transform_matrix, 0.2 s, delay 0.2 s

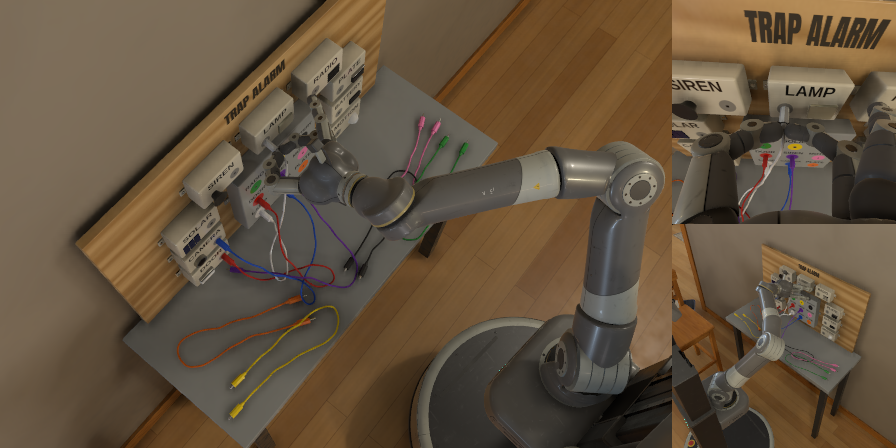R 730 196 342, 91 11 -39, 12 -99 0, 1, tips 0 -13 157, 30 112 167, 0 11 159, -30 112 167. Base. Camera 235 574 1490, 26 -28 -92, -70 -71 3
matrix: 0.386 0.119 0.915 0.730 0.045 -0.993 0.110 0.196 0.922 -0.001 -0.388 0.342; gripper: 0.001; thumb: 0.000 -0.013 0.157; index: 0.030 0.112 0.167; middle: 0.000 0.011 0.159; ring: -0.030 0.112 0.167
base: 0.000 0.000 0.000

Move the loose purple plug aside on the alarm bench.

matrix: 0.389 0.116 0.914 0.737 0.045 -0.993 0.107 0.196 0.920 -0.001 -0.391 0.339; gripper: 0.000; thumb: 0.000 0.000 0.149; index: 0.030 0.099 0.175; middle: 0.000 -0.014 0.145; ring: -0.030 0.099 0.175
